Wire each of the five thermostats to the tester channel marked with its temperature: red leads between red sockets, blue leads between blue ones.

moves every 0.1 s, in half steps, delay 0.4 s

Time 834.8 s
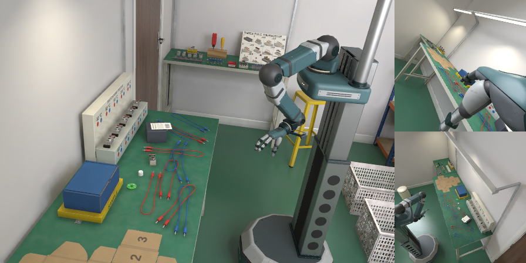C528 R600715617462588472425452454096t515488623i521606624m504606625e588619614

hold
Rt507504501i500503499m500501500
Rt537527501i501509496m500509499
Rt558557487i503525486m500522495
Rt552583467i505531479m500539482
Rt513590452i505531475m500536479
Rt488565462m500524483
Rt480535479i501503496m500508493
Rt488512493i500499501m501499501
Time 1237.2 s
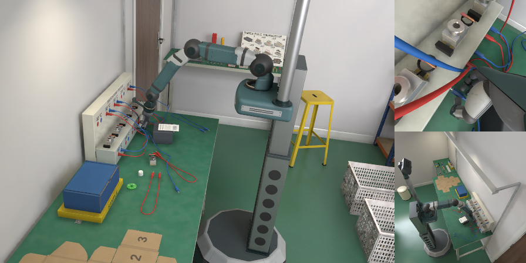C528 R439747705468579447509558581009t518530606i518564608m506544574e507619693

hold
Rt500504500i500495500
hold
hold
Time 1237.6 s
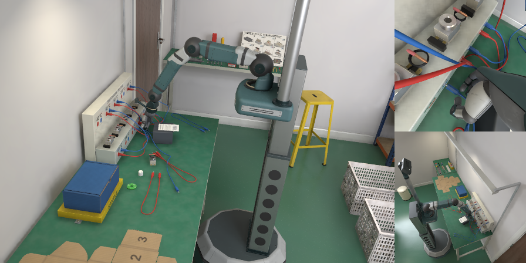C528 R442747704468578447511559580009t518530606i518564607m506544574e507617693

Rt500502500i501495500
Rt500502500i501495500
Rt500502500
Rt500502500i500495500
Rt500503500i500495500
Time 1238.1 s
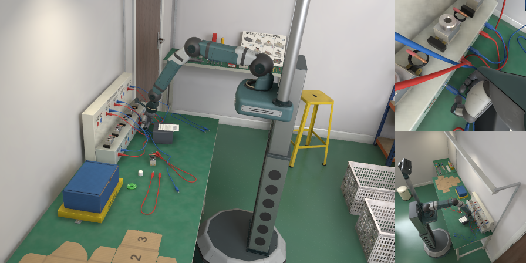C528 R442747704468578447511559580003t518534606i518560608m506544574e507617693

Rt501504497i501495497m500500499
Rt501511493i502489493m500500497
Rt502517490i503485489
Rm500500497
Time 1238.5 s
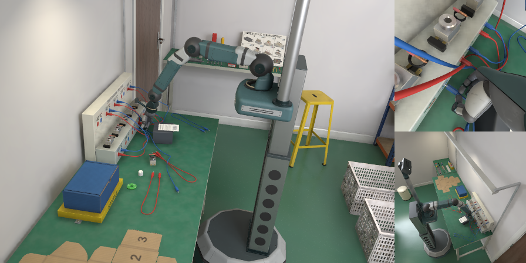C528 R442747704468578447511559580000t518536607i519555608m506544574e507617693

Rt501513493i501487492m500500497
Rt501510495i501490494m500500497
Rt501507496i501492496m500500497
R497500499t500505498i500494497
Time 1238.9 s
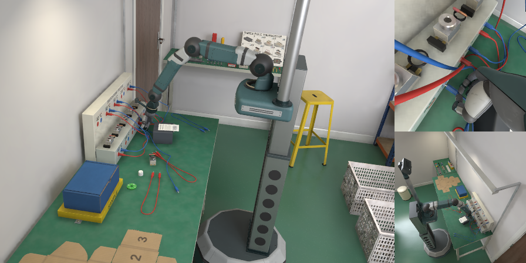C528 R442747704468578447511559580000t518538605i520552607m506544571e507617693

R488500500t500503499i500496498m500499500
R478498502
R471498502m500500502
R463496504
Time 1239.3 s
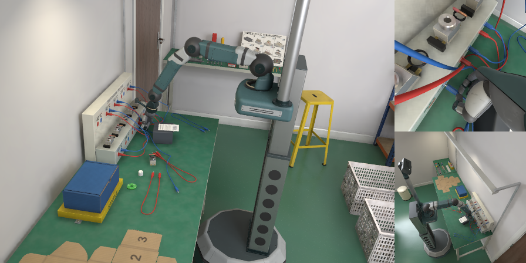C528 R442747704468578447511559580000t518538606i520553608m506544568e507617693

R462496503m500500502
Rt501504498
Ri501494498
Rt502505498
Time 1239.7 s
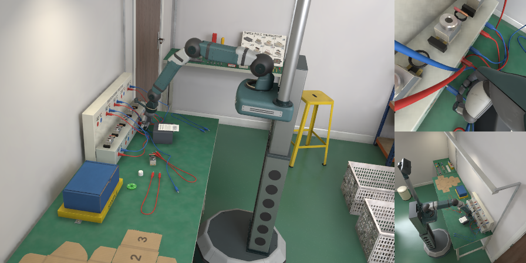C528 R441747704469578447512559580000t517537606i519553608m507543568e507619693

R469496503i501493497m500500499
R473496502t502506497
R479496504t502507497i501492496
R485498502
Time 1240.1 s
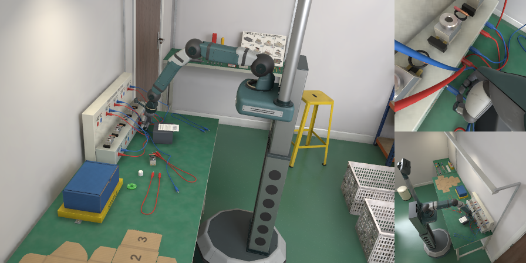C528 R441748704469578447512559580000t517538606i519554608m507543570e507619693

R485498502
Rt501504498i501493497
Rt501503499i501495498
hold
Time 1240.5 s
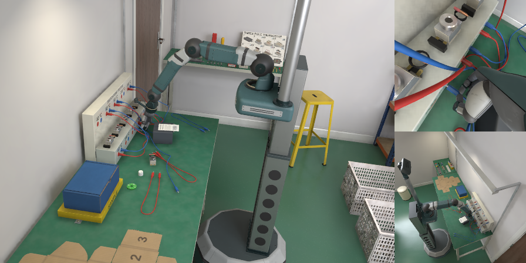C528 R441747704468578447512559580000t517538606i519554608m507543569e507618693

hold
R482498502
R478498502t501505498i501493497
R468496501
R457496503t502506497i502492496
R457496503501498502500
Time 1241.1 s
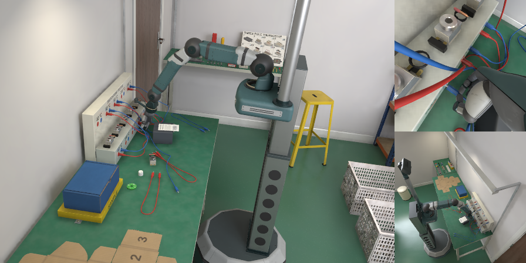C528 R441747704468578447512559580000t517538606i519554608m507543569e507618693

R457494503
R455494504t501503499i500495498
R456494501
R462494503
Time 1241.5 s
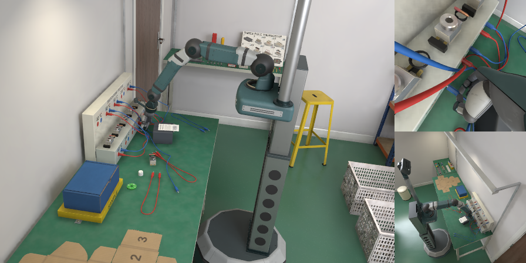C528 R441748704469578446512559580000t516538606i519554608m507543569e507619693

R471496502m500500501
R479498504
R485498502t501504499i501493498
R487498501
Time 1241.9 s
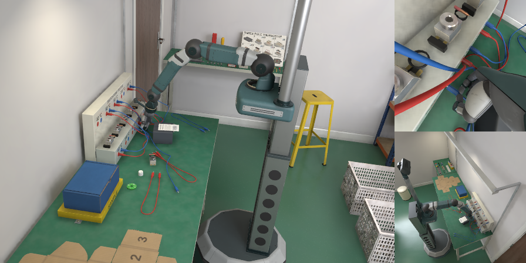C528 R441748704469579446513559580000t517538605i519554607m507543569e507620693

Rt502506498i502492497m500501499
hold
Rt502507496i502492495
Rt501504498i500494497
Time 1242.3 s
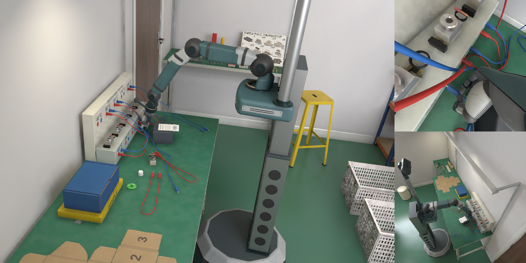C528 R441747704468578447512559580000t517538606i519554608m507543570e507618693

R482498502501500502500t500503498i499495497m500500501
hold
hold
hold
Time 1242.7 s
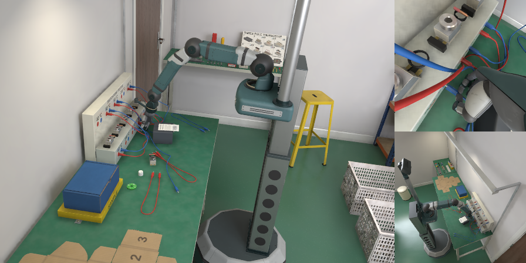C528 R442748704469578447512559580000t518538606i521553609m507544569e507618693

R479498501
R472498501t501505498i501494497
R462496503501498502500
R452496502
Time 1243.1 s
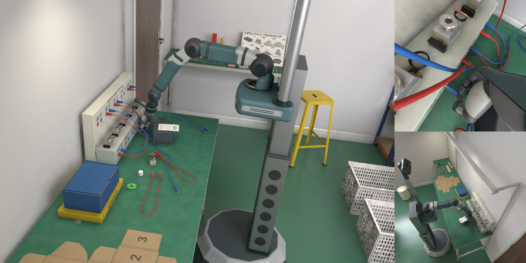C528 R441747704468578447512559580000t517537606i519553608m507544570e507618693

R450494503
Rt501503499i500495499
hold
R453494503502496503500
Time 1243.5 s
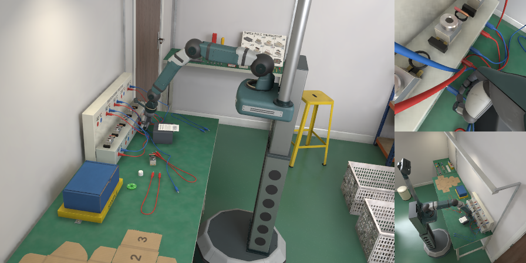C528 R441748704469579446512559580000t517538605i519553607m507544570e507619693

R459496502t501505499i501493498
R469496503502498503500
R479498504t502506498m500500499
R487498501t502506497i502492496
R487498501
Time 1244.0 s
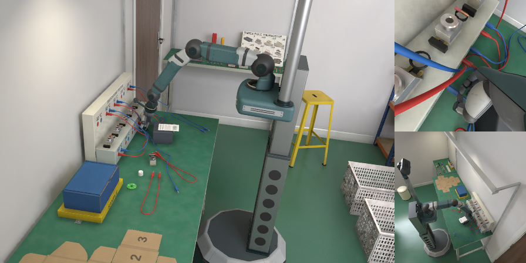C528 R441747704469578446512559580000t517538605i519554607m507544570e507620693

R487500501
Rt501503499i500495498
R484498501
Rt500503499m500500501
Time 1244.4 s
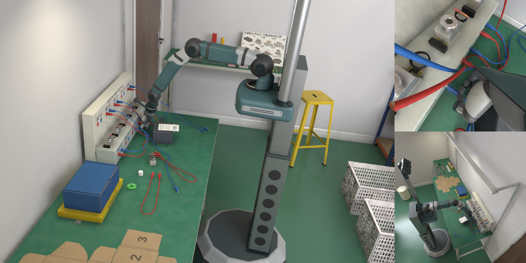C528 R441747704468578447511559580000t517538606i519554608m507544569e507618693

R486498500500500500500t500500499i499499499m500500502
Rt500494501i498507500m500499504
R487500501t500490502i498512500m500500505
Rt500489503i498512500m500499503
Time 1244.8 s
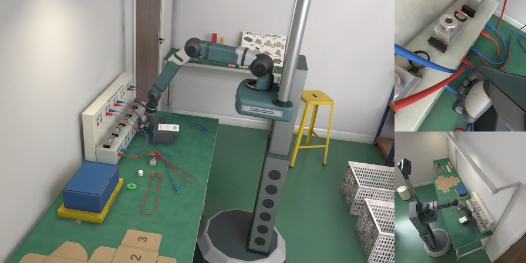C528 R441747704468578447511559580000t518538606i520554608m507544569e507618693

Rt502491502i499509500m499500502
Rt501497499i500503500
hold
Rt500501499
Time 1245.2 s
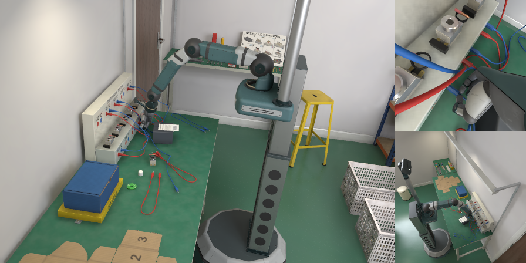C528 R440747704468578447512559580002t516534606i518559608m507543572e507618693

R504500500
R506500499
R506500499
hold
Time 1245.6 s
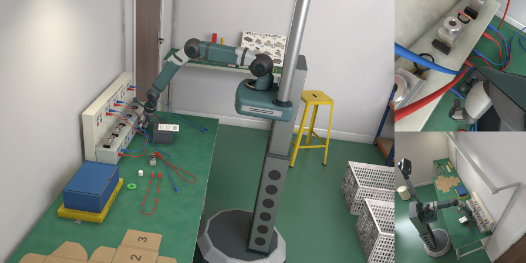C528 R439747704468578447511559580014t518526607i518567608m506543574e507619693

hold
hold
R503502498501506509500t500501499i500498499
R507502496502512518500t500507498i501493497m501500498
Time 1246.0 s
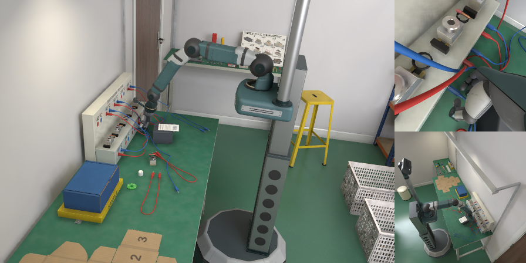C528 R440747704468578447511559580013t517527606i518567608m506543574e507618693

R507502496502510515500t500502499i500497499m501500500
Rt501508497i501492497m500500498
Rt500500501i500499500m500500501
R500500500t501506498i501493498m500500498
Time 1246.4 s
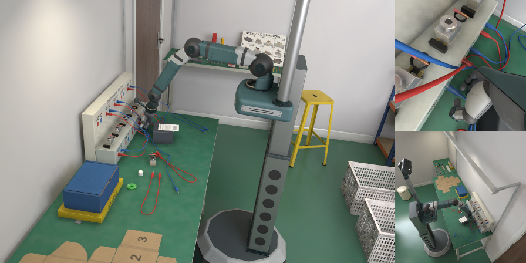C528 R441748704464577448511559580012t517528606i518566607m506543574e507618693

Rt500497502i499504503m500500502
Rt500502502i500498503
Rt500501502i500498502
Rt500503501
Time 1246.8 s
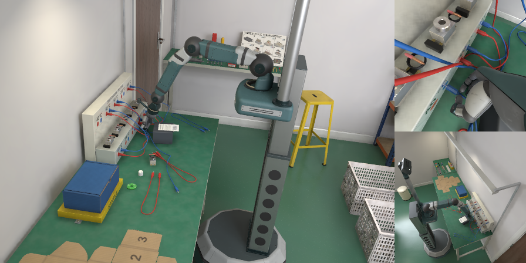C528 R441748704459576450511559580003t518533605i518560605m506543573e507616693

Rt500504500i501495500
Ri501495500
Rt499498500i500495500
Rt500502498i500497498m500500499
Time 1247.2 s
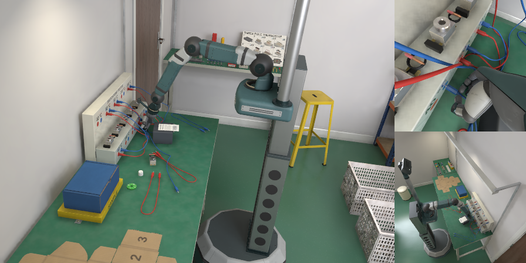C528 R441748704459576450511559580001t518535607i519558608m506543574e507616693

Rt501510494i502491494m500500497
Rt502517490i503486490
Rt502517489i502485489m500500497
Rt501516490m500500497
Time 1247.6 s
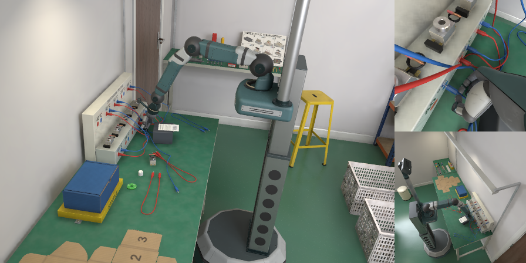C528 R441748704459576450511559580000t518536607i519554609m506543575e507616693

Ri502485490m500500497
Rt501510496i502488493m500500497
Rt500505499i501492496m500500497
Rt500505499i502492495m500500497
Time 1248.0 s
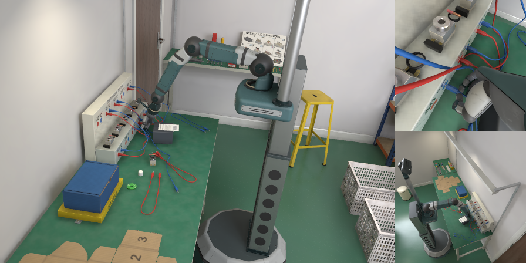C528 R441748703459576450511559580000t518539604i520553607m506543571e507616693

Rt501509497i502490494m500500497
Rt501511495i502489493m500500497
Rt502513493i503487490
Rt502515491i503485488m500501498
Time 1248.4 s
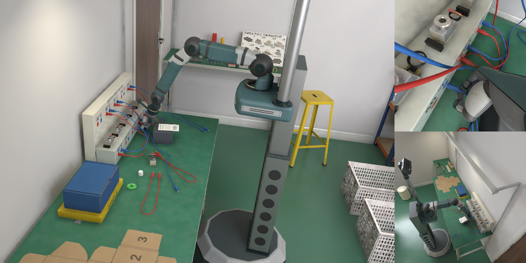C528 R441748703459576450511559580000t518541604i519550607m506543567e507617692

Rt503516490
R495496503i504484487
R486496504m500501499
R478496506
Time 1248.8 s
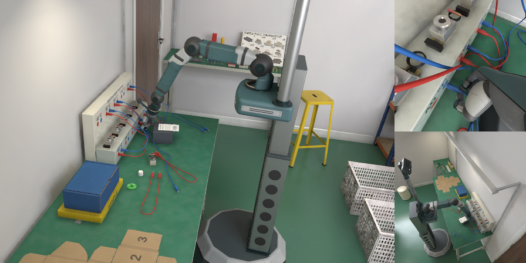C528 R441748703459576450511559580000t517542605i520550608m506544564e507617692

R469494507
R468492508
R469490507
hold
Rt507516490i504484487
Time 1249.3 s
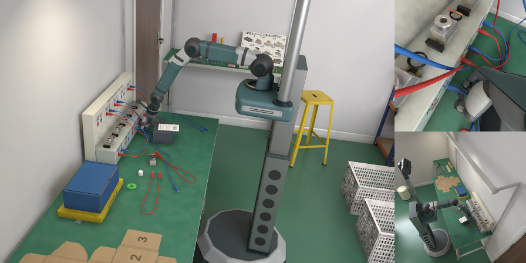C528 R440748703459576449511559580000t516542605i519550608m507545563e507618692

Rt506516490
hold
hold
R500490504t506514491i503486489m500499502
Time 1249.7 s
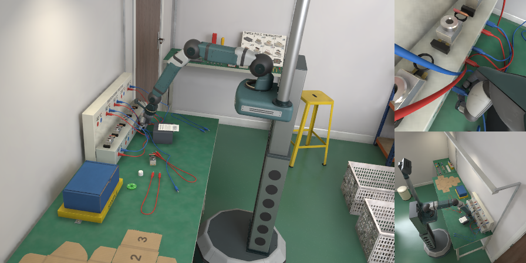C528 R438749703459576449511559580000t514542605i519549608m506545562e506620692

R511492503t505504496i501497494m500501504
R521490503t504493501i499509499m500499509
R525490506t503488502i498513499m500499507
R520490506500502500500t502487502i499512500m500499506
Rt501491501i499508500m499500504
Rt500497499i499505500
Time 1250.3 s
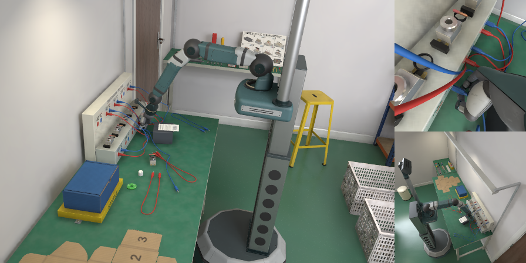C528 R438749703458576450511559580000t515542606i519550608m507545563e506619692

R499502498t500501499m500500502
R501500497m500500502
hold
R500500500
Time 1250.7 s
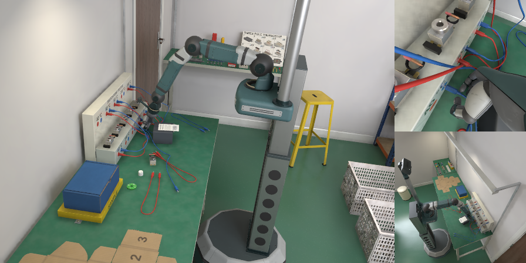C528 R442747704458576450511559580009t518530608i518563608m506544571e507616693

Ri500499501
Rt500504500i501496501
R498500501i501495500
Ri501494500
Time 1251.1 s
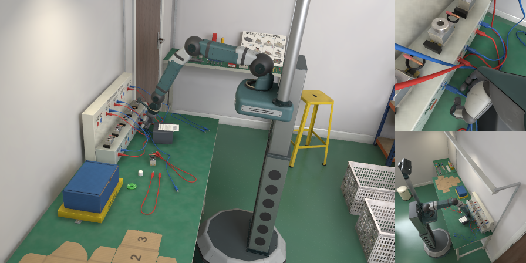C528 R441747704458576450511559580010t518530607i517566608m506544574e507616693

R498500501i500494500
Ri500495500
Rt499497500i500494500
Rt500496500i501494500
Ri501494500
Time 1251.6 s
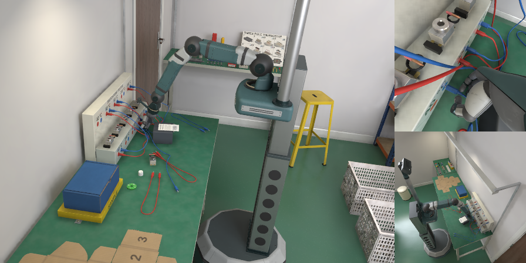C528 R441747704458576450511559580004t518534607i518562608m506544574e507616693

Ri501494499
R500500500t500503499i500497498
Rt500510496i501493495m500500497
Rt501516493i502488491
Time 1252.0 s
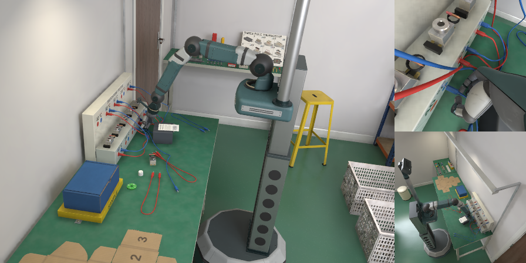C528 R441747704458576450511559580002t518532607i519555609m506544574e507616693

R497498499m500500497
R489498502t501509496i502491494m500500497
R480498503t501509496m500500497
R472496503t501511495i502489493m500500497
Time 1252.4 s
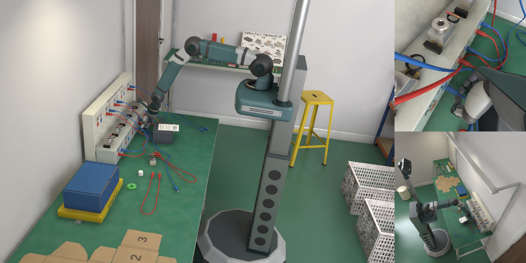C528 R441747704458576450511559580000t518534606i519551608m506544574e507616693

R467494504501498502500t502512495i503487492m500500497
R473494505t502514493i503486490m500500497
Rt503515492i503484489m500500497
Ri504484488m500500497
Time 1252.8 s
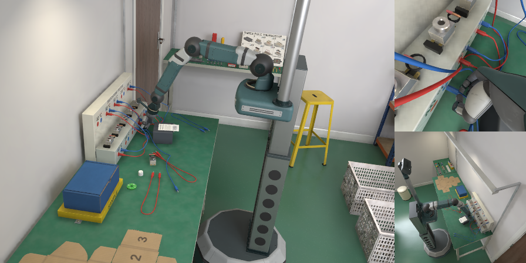C528 R441748704459576450512559580000t517537605i519551607m506544569e507617693

Rt504515492m500500497
Ri504484488m500501498
R474492504
R477492505
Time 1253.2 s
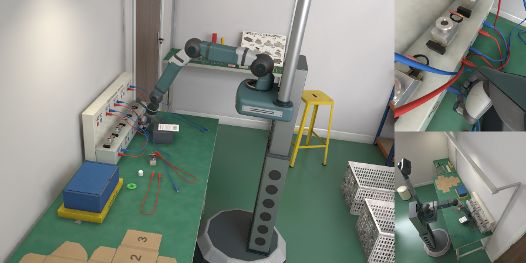C528 R439748704459576450512559580000t516538604i519551608m506544566e507619693

R488492503
R499492503
R499494503
hold
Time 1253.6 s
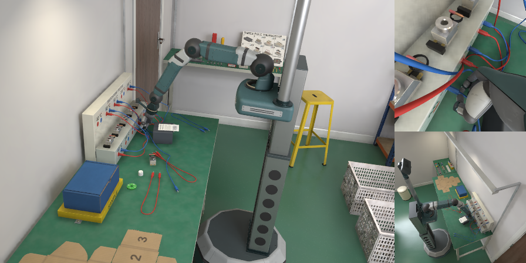C528 R439748704459576450512559580000t516538604i519551607m506545563e507619693

R497494502
R497494502500500500500
hold
Rt502509496i502492493m500500502
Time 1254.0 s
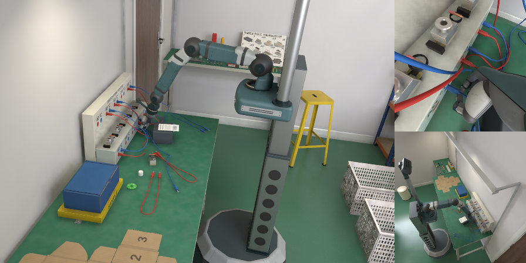C528 R440748704458576450511559580000t517538605i519550608m506545563e507617693

Rt501497500i500506498m500499506
Rt500490502i498515500m500499506
Rt500488502i498516500
Rt500490502i498514501m500500502
Rt500496500i499505500m500500505
Ri500500499
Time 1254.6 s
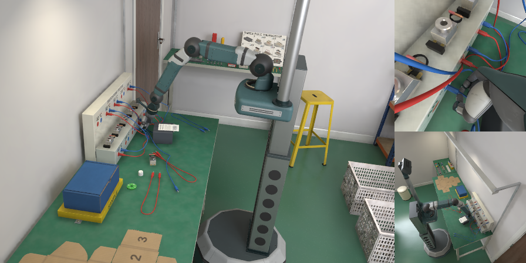C528 R440748704459576450511559580000t517538605i519552608m506545565e507617693

R502500499t500501500i500498500
R504500500t500501500m500500502
R506500499
R504500500
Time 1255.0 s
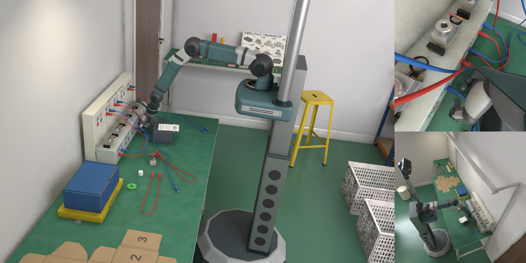C528 R440747704458576450511559580015t517526607i517569608m506544570e507617693

hold
hold
R501486502
R499470503
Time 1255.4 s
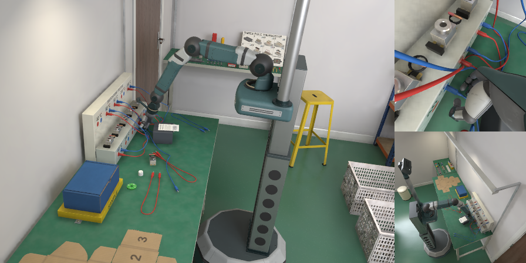C528 R440747704458576450511559580013t517527607i517567608m506544574e507617693

R497462499
R496462493
R496464479500496500500
R492462465500492500500
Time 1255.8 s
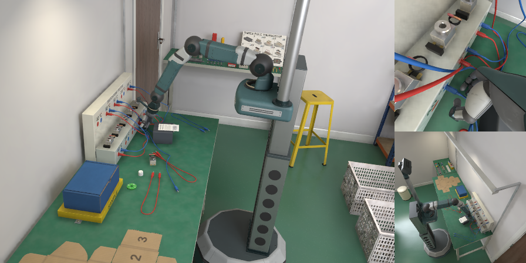C528 R440746704458576450511559580013t517527606i517567608m506544574e507616693

R491462456500492500500
R490460454500492500500
R493454458500492500500
R496442463500492500500
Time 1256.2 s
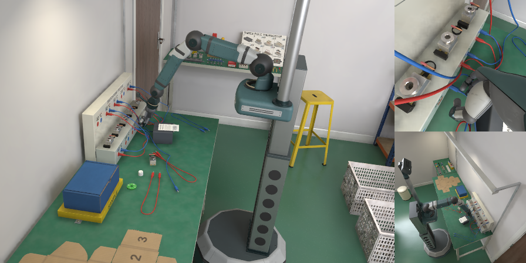C528 R440738702459576449510559580013t517527606i517567608m506544574e508609692

R502428473
R506414482
R516406488499498498500
R529406489
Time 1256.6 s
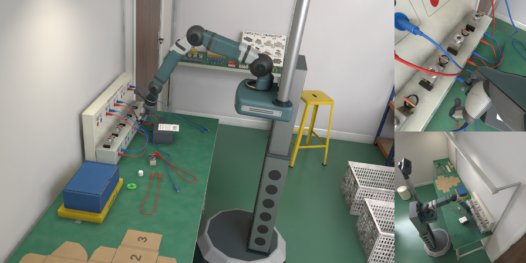C528 R438729693462576447505559581013t517527606i517567608m506544574e508602686

R533416489
R530432491
R517460494
hold
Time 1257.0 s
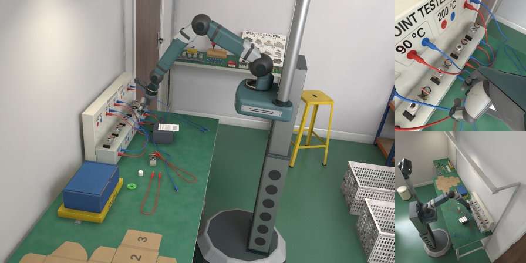C528 R440711690463576446504559581013t517527606i517567608m506544574e514587683

hold
hold
hold
hold
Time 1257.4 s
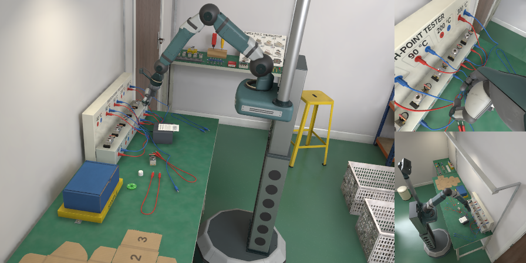C528 R446700688463576446504559581013t517527606i517567608m506544574e521575682

R511508477501494502500i500498499
R525520449502486503500t500504498i501495498m500500498
R539528422504474507500t500501499i500498499m500500499
R546534408508464509500t500500501i500501501m500500501
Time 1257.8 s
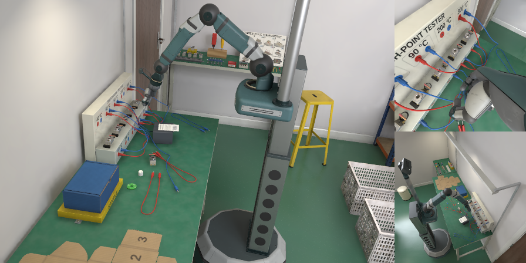C528 R446700688463576446504559581013t517527606i517567608m506544574e521575682

R551540396510454513500t500499501m500500501
R554544386511448514500t500499501
R555544379513442518500
R556542378514440519500
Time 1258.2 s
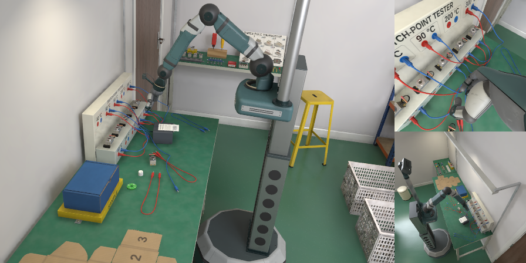C528 R451704677468576443491557582009t518529605i518564607m506544573e521574678

R558542377515438521500
R557542375515436524500
R557544375515436524500
R559544374515436524500
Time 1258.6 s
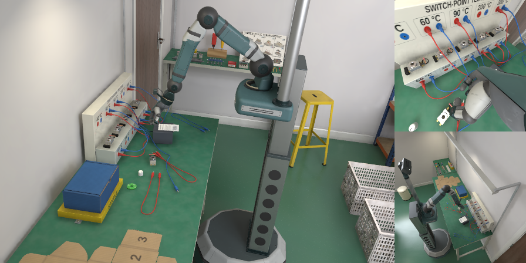C528 R462713654482578441455547576012t517528607i518566608m506544574e519576667

R559544374514436527500
R560544373514438527500
R560544373510440524500
R559544374509444523500
